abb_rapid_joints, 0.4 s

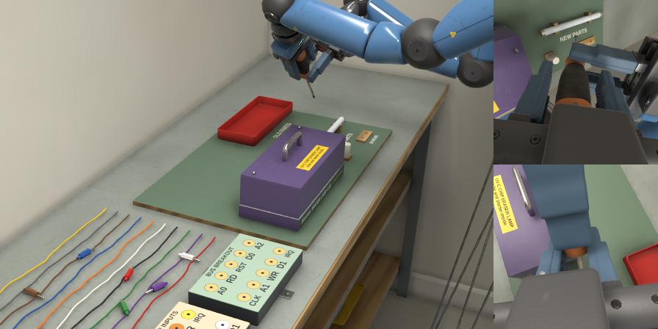R joints 31 -3 120 45 -93 -70, 488 -279 248, 61 45 -65, 71 -68 19, 26. L joints -36 47 54 39 -96 -5, 502 -259 275, -33 -54 -78, -62 -50 61, 50. Torso joints 819. Base. Camera 788 1435 873, -9 -89 -45, -100 8 2
T_ROB_R: MoveAbsJ [31.1,-2.9,120.5,44.7,-92.6,-69.7], vmax, fine, tool0;
T_ROB_R: g_MoveTo 26.1;
T_ROB_L: MoveAbsJ [-35.5,47.1,54.2,39.3,-96.3,-5.0], vmax, fine, tool0;
T_ROB_L: g_MoveTo 49.8;
Set_torso [819.2];
Set_base [0.0,0.0,0.0];

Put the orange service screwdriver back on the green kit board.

T_ROB_R: MoveAbsJ [34.7,-2.4,114.6,38.5,-94.8,-77.9], vmax, fine, tool0;
T_ROB_R: g_MoveTo 0.0;
T_ROB_L: MoveAbsJ [-31.8,48.3,60.9,39.8,-104.8,-5.7], vmax, fine, tool0;
Set_base [0.0,-0.1,0.0];
